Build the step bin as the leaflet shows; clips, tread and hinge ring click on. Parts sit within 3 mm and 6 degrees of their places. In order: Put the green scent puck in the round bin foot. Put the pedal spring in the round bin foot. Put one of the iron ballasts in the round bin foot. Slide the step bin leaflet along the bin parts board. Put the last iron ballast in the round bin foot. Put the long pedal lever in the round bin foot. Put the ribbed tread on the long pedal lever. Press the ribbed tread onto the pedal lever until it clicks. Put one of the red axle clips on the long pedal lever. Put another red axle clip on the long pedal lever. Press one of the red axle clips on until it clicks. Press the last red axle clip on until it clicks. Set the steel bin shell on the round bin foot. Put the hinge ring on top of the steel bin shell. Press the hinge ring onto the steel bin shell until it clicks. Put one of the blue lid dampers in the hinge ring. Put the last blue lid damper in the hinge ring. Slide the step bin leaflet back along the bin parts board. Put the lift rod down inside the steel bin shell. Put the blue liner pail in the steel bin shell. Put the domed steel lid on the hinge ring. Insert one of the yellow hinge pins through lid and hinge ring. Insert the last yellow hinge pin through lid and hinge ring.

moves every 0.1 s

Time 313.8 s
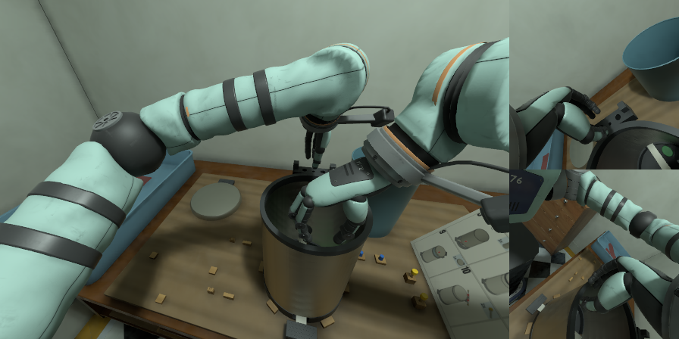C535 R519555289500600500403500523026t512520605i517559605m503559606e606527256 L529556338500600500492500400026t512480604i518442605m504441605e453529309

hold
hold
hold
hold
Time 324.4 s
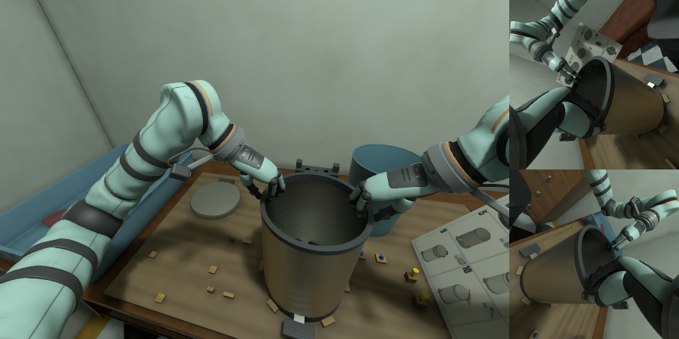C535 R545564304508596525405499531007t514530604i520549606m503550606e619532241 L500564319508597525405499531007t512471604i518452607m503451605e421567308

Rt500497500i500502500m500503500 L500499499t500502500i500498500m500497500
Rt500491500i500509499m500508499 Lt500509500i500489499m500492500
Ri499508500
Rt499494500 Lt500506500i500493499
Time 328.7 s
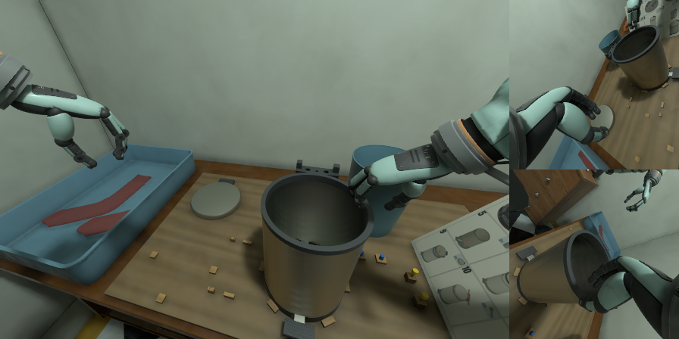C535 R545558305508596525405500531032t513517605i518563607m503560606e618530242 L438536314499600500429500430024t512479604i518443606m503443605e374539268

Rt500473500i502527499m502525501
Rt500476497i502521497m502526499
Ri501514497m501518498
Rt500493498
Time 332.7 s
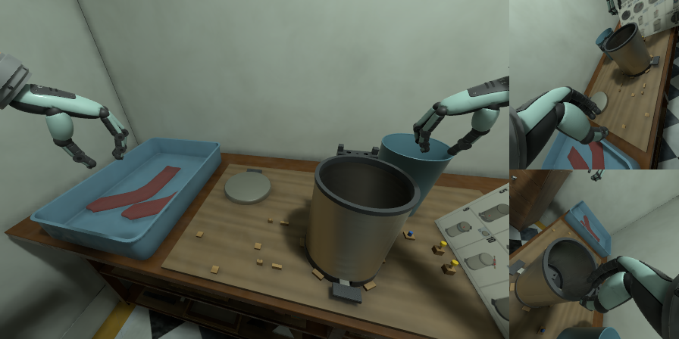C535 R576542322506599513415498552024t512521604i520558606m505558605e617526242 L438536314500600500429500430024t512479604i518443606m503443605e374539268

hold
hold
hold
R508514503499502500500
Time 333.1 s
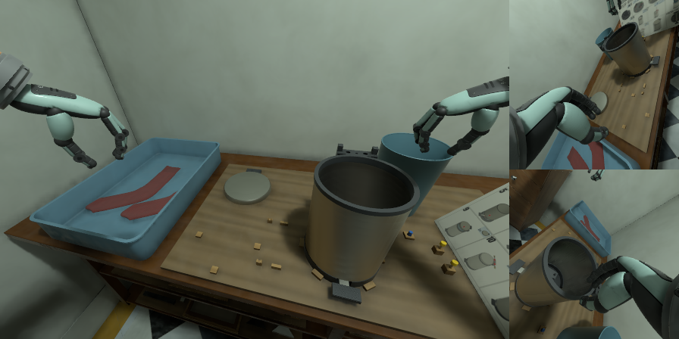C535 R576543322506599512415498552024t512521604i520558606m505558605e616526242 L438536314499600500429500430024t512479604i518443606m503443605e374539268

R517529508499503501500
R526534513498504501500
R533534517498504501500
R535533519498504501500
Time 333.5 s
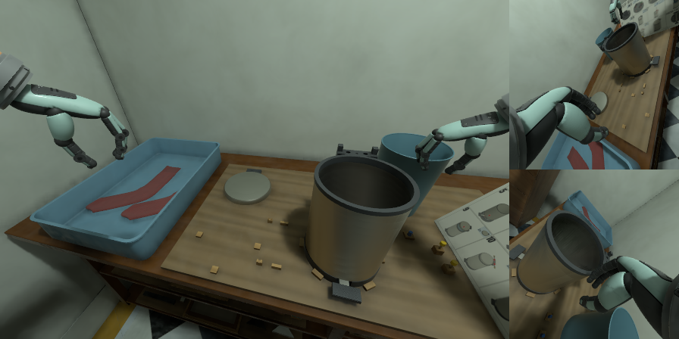C535 R589559329504600509418499558024t512521604i520558606m505558605e618534244 L438536314499600500429500430024t512479604i518443606m503443605e374539268

R535532518498505501500
R530535515498505501500
R525539513499504501500
R520544510499504501500e497520509
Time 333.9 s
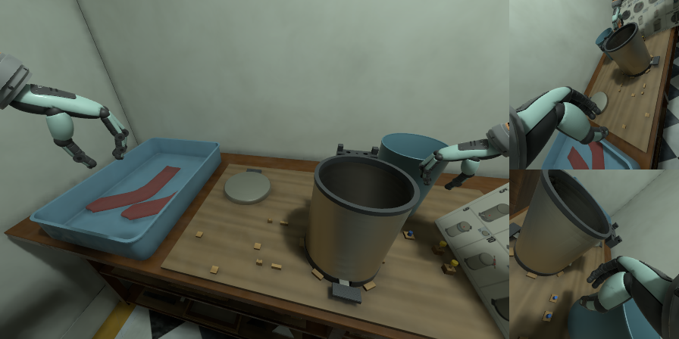C535 R601574335502600505422498562024t512521604i520558606m505558605e617543249 L438536314500600500429500430024t512479604i518443606m503443605e374539268

R515547508498505501500
R511548505498505500500
R507548503499504500500
R505546502499504501500
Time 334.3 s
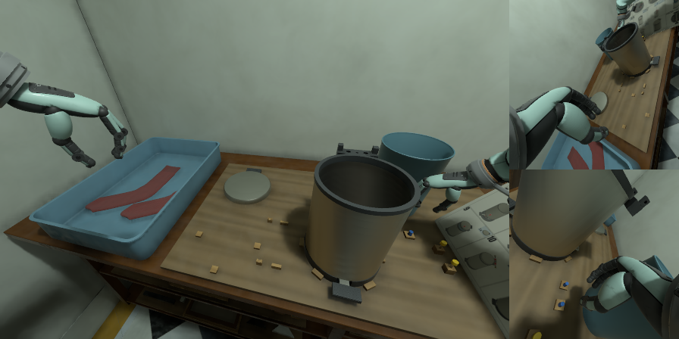C535 R606596338501600502426499568024t512521604i520558606m505558605e616552251 L438536314499600500429500430024t512479604i518443606m503443605e374539268

R505543502498504501500
R503534501
R501523500500502500500
R501510499
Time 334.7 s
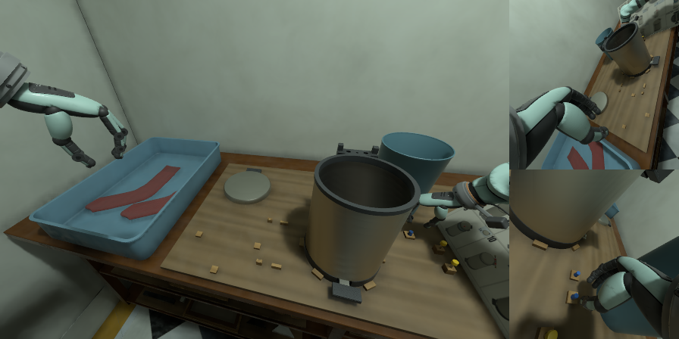C535 R607612339500600500430500571024t512521604i520558606m505557605e614561252 L438536314499600500429500430024t512479604i518443606m503443605e374539268

R500501499
hold
hold
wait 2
R499498498
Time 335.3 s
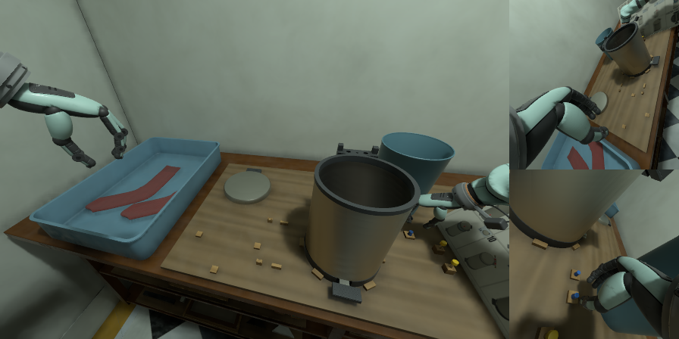C535 R608612339500600500430500571024t512521604i520558606m505558605e614561253 L438536314499600500429500430024t512479604i518443606m503443605e374539268

hold
hold
hold
R500507499
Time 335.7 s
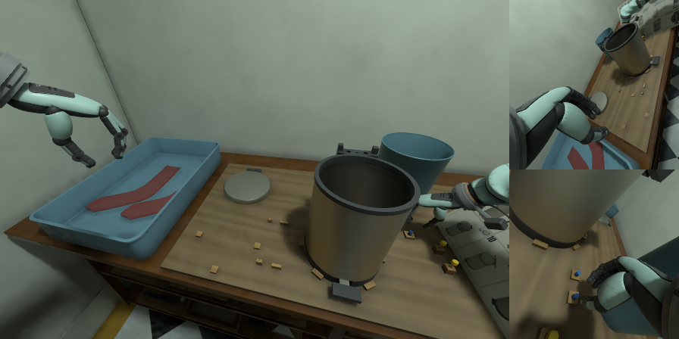C535 R607612339500600500430500571024t512521604i520558606m505558605e614561252 L438536314499600500429500430024t512479604i518443606m503443605e374539268

R500514500e493506506
R500516500e493507506
R500514499
R500513498
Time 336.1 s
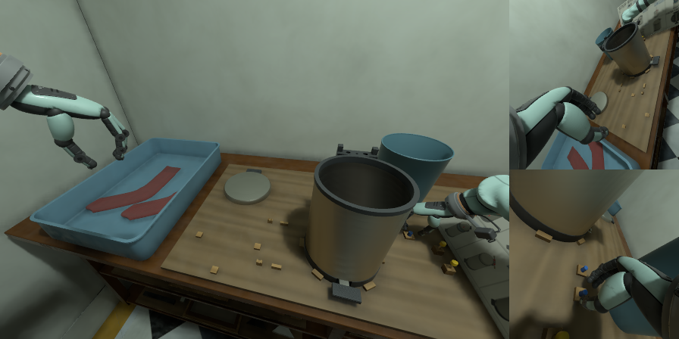C535 R608621339500600500430500571024t512521604i520558606m505558605e612564254 L438536314499600500429500430024t512479604i518443606m503443605e374539268

R501510498
R500505498
R499500499
hold
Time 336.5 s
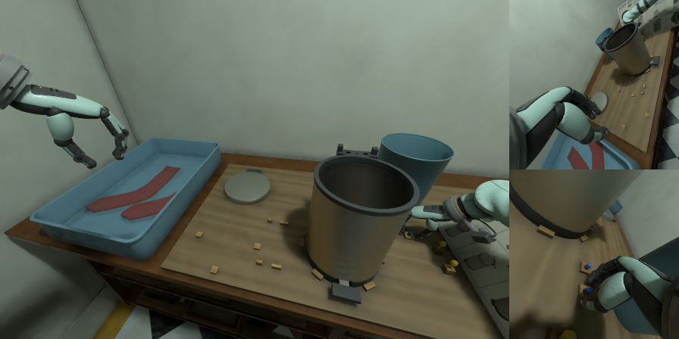C535 R608623339500600500430500571024t512521604i520558606m505558605e612566254 L438536314499600500429500430024t512479604i518443606m503443605e374539268

hold
Rt500503500i500496500m500497500
Rt500505500i500494500m500495500
Rt500505500i500494500m500495500
Rt500504500i500494500m500495500
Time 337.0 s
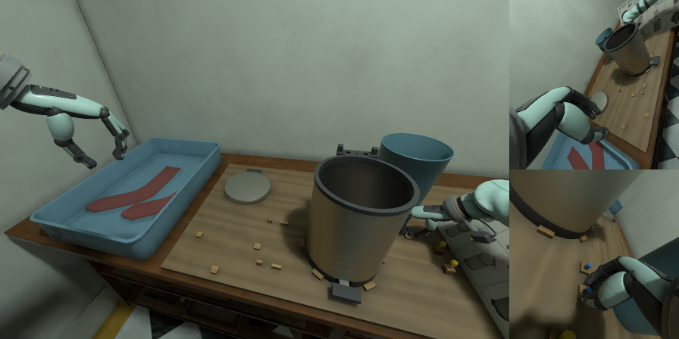C535 R608623339500600500430500571015t513525604i520552606m505553605e612566254 L438536314499600500429500430024t512479604i518443606m503443605e374539268

Rt500504500i500494500m500495500
Rt500504500i500494500m500495500
Rt500504500i500493500m500495500
Rt500504500i500494500m500495500
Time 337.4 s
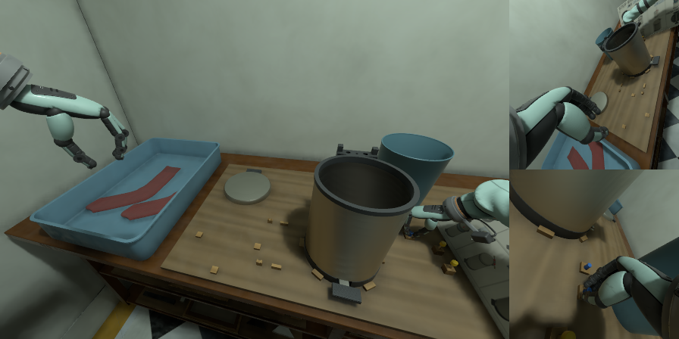C535 R608623339500600500430500571005t513529605i520546606m505547606e612566254 L438536314499600500429500430024t512479604i518443606m503443605e374539268

Rt500505500m500494500
Rt500503499m500498499
Rt500504498m500499498
Ri499498499
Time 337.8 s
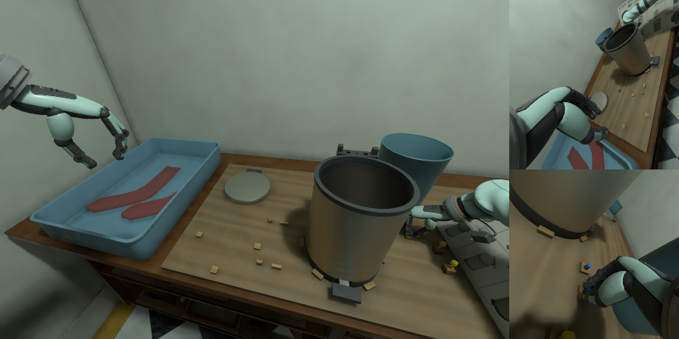C535 R608623339500600500430500571003t513530604i521544606m505547606e612566254 L438536314499600500429500430024t512479604i518443606m503443605e374539268

hold
Rm500498499
hold
R500497498
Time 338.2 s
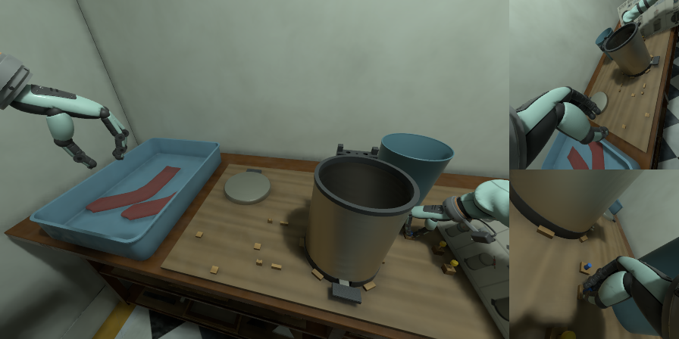C535 R608623339500600500430500571003t513530604i520544606m505547605e612566254 L438536314499600500429500430024t512479604i518443606m503443605e374539268

R500488498500501501500
R500477499500502501500
R497465500500505500500
R493457500500509500500
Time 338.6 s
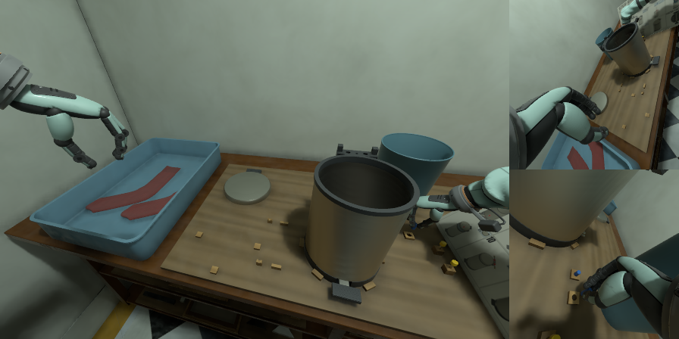C535 R607612340500600500434500575003t513530604i520544606m506547605e614562252 L438536314499600500429500430024t512479604i518443606m503443605e374539268

R489452502500512500500e507470494
R485451504500513500500e503468497
R480452505500512500500
R477453506500512500500
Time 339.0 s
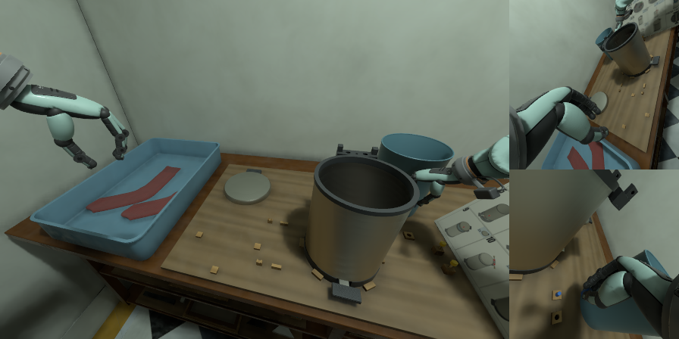C535 R599591342500600500450500586003t513530604i520544606m506547605e617548250 L438536314499600500429500430024t512479604i518443606m503443605e374539268

R476454507500512500500
R474455507500512501500
R473456508501512501500
R473456508501512500500
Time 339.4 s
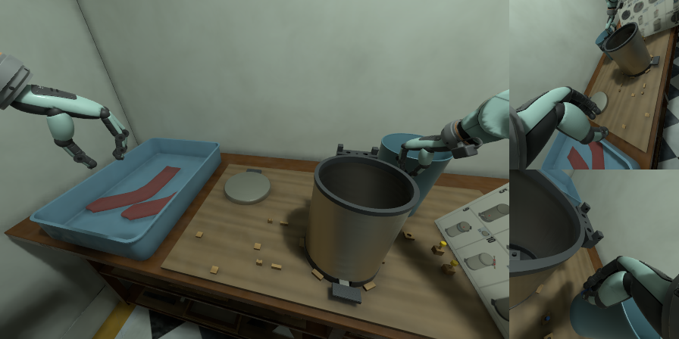C535 R589574346500600501464499593003t513530604i520544606m506547605e613536252 L438536314499600500429500430024t512479604i518443606m503443605e374539268

R473456508500512500500e481472511
R472457508500512500500
R470459509500512500500
R469463510501513500500
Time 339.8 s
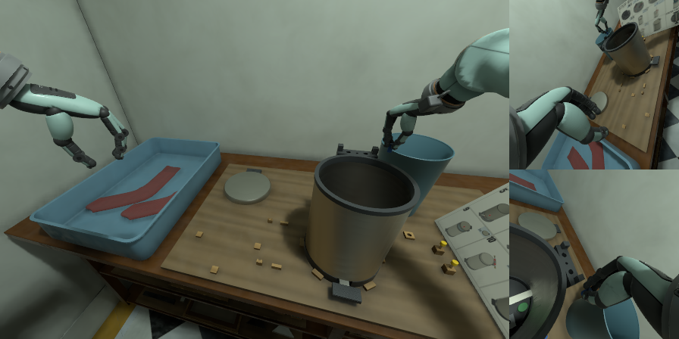C535 R575553351500600500485500599003t513530604i520544606m506547605e604524258 L438536314499600500429500430024t512479604i518443606m503443605e374539268

R469481510501513499500
R472501509500513499500
R483514505500510500500
R495518501501506501500
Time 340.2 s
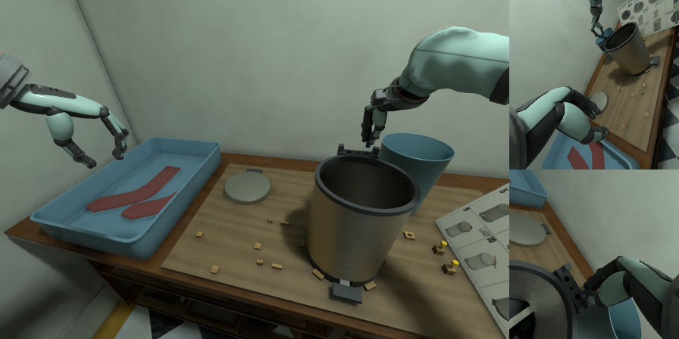C535 R565555354501600500502500600003t513530604i520544606m506547605e595520263 L438536314500600500429500430024t512479604i518443606m503443605e375539268

R501512498501503501500
hold
hold
hold
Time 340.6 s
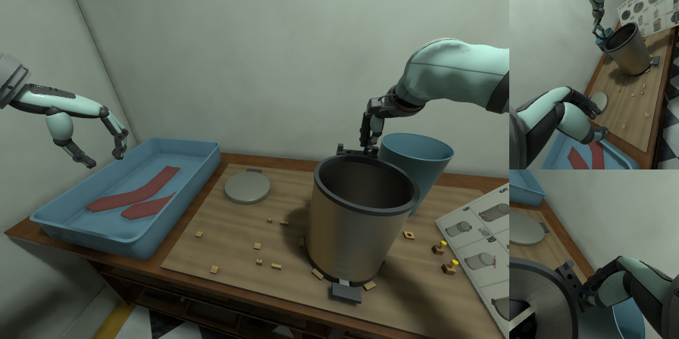C535 R565557354500600501504499600003t513530604i520544606m506547605e595521263 L438536314499600500429500430024t512479604i518443606m503443605e374539268

R501500499498500500500
R502502499497500500500
R501504499
R501505498
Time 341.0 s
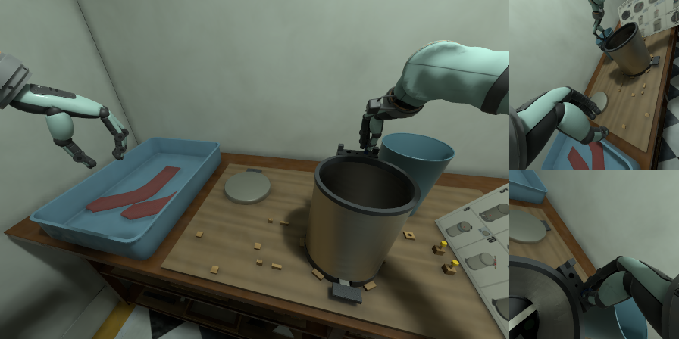C535 R565559354500600498504502600003t513530604i520544606m506547605e595521263 L438536314500600500429500430024t512479604i518443606m503443605e374539268

hold
hold
Rt501503499
hold
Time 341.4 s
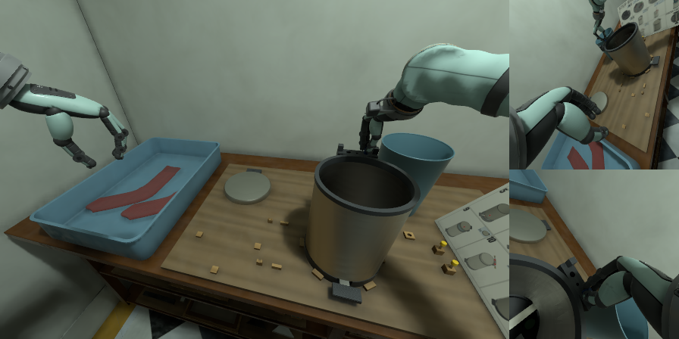C535 R565559354500600498504502600003t513530604i520544606m506547605e595522264 L438536314500600500429500430024t512479604i518443606m503443605e374539268

hold
hold
R502499498
hold
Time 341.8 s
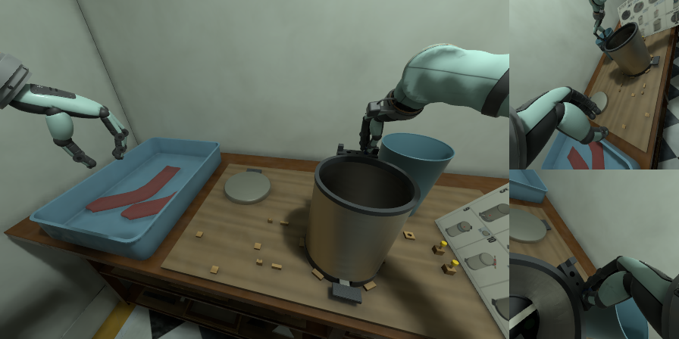C535 R566559354500600498504502600003t513530604i520544606m505547605e595522263 L438536314500600500429500430024t512479604i518443606m503443605e374539268

hold
hold
R501503498
R501506498
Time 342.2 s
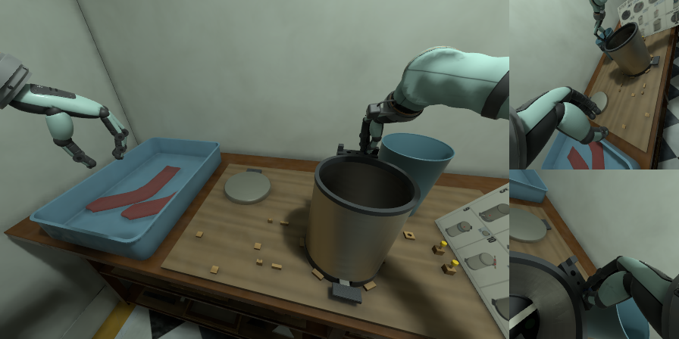C535 R566560354500600498504502600003t513530604i520544606m506547605e596522263 L438536314500600500429500430024t512479604i518443606m503443605e374539268

hold
hold
Ri500499500
Rt500501500m500499500
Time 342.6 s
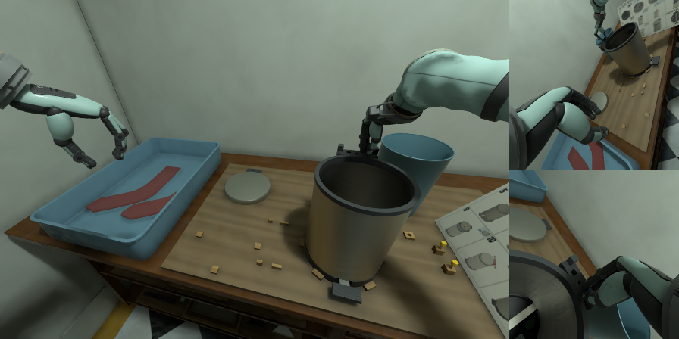C535 R566561354500600499504501600003t513530604i520544606m506547605e596523263 L438536314500600500429500430024t512479604i518443606m503443605e374539268

Rt500499500i500501500m500501500
Rt500498500i500502500m500502500
Rt500498500i500503500m500502500
Rt500498500i500504500m500503500
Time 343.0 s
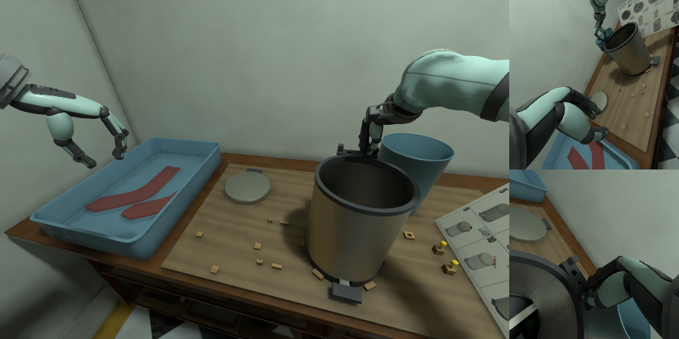C535 R566561354500600499504501600007t513527604i520544605m506549605e596523263 L438536314500600500429500430024t512479604i518443606m503443605e374539268

Rt500495500i501509500m500506500
Rt500496500i501513500
Rt500498500i500513499
Ri499511499m500503500
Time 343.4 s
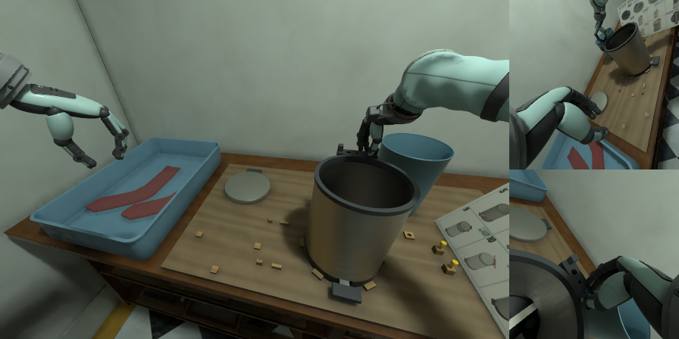C535 R566561354500600498504501600018t513524604i520556605m505553605e596523264 L438536314499600500429500430024t512479604i518443606m503443605e374539268

hold
Ri500499501
Rt500504500i500501501m500499500
Ri500500501
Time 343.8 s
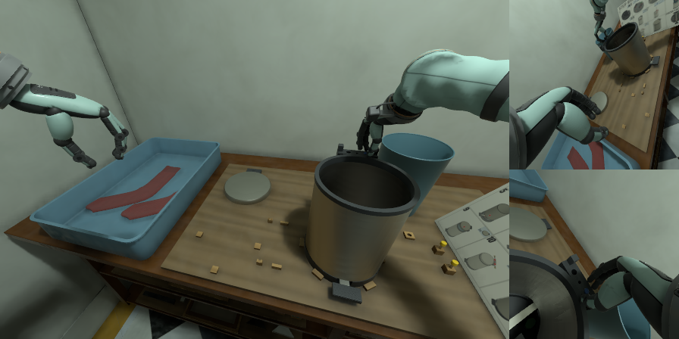C535 R566561354500600498504502600020t512524604i520559605m505554605e596523263 L438536314500600500429500430024t512479604i518443606m503443605e374539268

Rm500498500
R501497499
R501487499t500500499i500499500m500501500e495494501
R501476498500499500500t500496500i500498500m500503500e493489499
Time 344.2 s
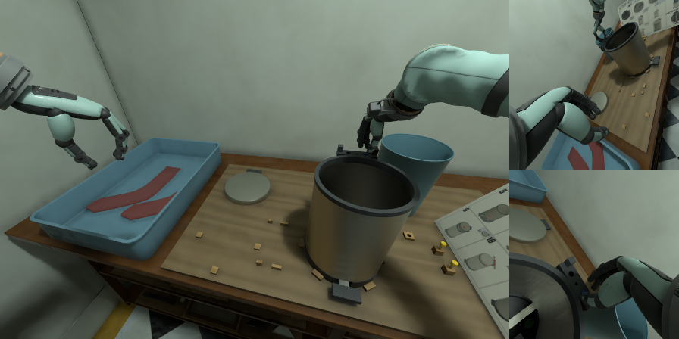C535 R566559354500600498504502600017t513527604i520560605m505553605e595522263 L438536314499600500429500430024t512479604i518443606m503443605e374539268

R505472495500495500500t500494500m500504500e497492498
R512476492500491501500m500504500e506500494
R527493487501487501500
R541513482501485500500
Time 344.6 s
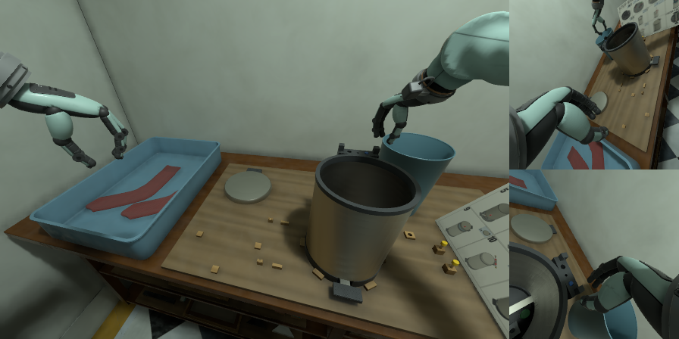C535 R574552350500600499488501599024t513521604i520558605m506558605e600520259 L438536314500600500429500430024t512479604i518443606m503443605e375539268

R543525481500485500500
R539533483500485500500
R530539487500484500500
R522545491500484500500
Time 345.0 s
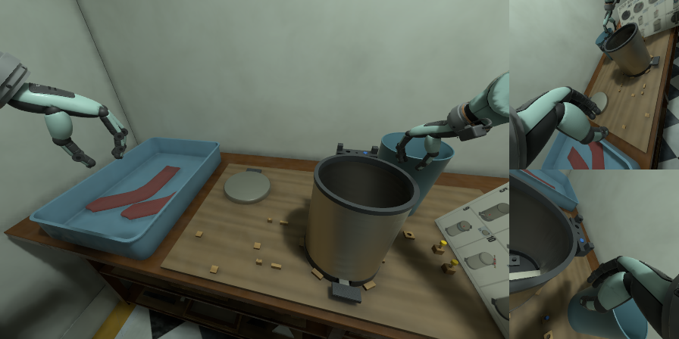C535 R589568344501600499464501593024t513521604i520558605m506558605e612531252 L438536314500600500429500430024t512479604i518443606m503443605e374539268

R515549494500485500500
R510551496500485500500e504529503
R508552497500485500500
R507551497500486500500
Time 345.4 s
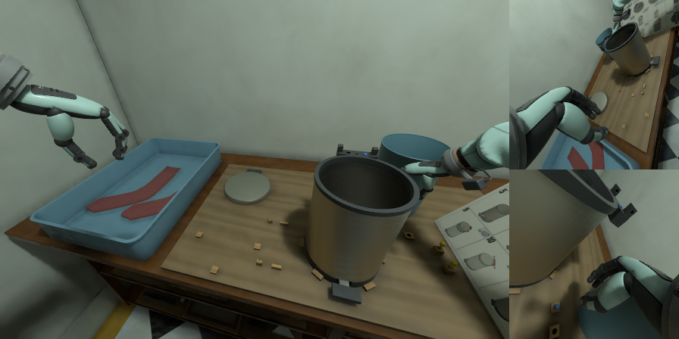C535 R594592343501600500444501583024t513521604i520558605m506558605e615545252 L438536314500600500429500430024t512479604i518443606m503443605e374539268

R505550497500487500500
R504545497501488500500
R503535498501490500500
R502524498500493500500
